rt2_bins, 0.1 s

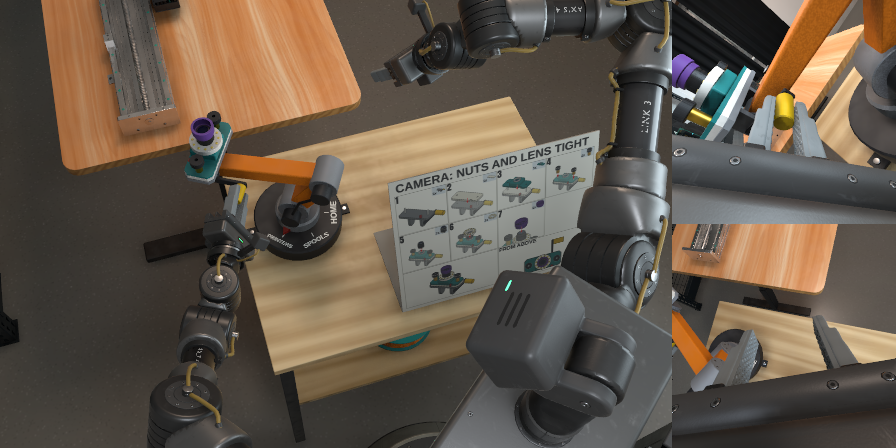R 564 -457 355, 63 -13 -76, -21 -98 0, 61. L 696 -150 170, 55 -84 -7, -39 -18 -91, 20. Base. Camera 125 286 1308, 29 -39 -87, -79 -61 0

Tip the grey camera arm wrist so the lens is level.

0 128 128 128 128 128 128 114 128 128 128 128 128 128 254 128 128 128
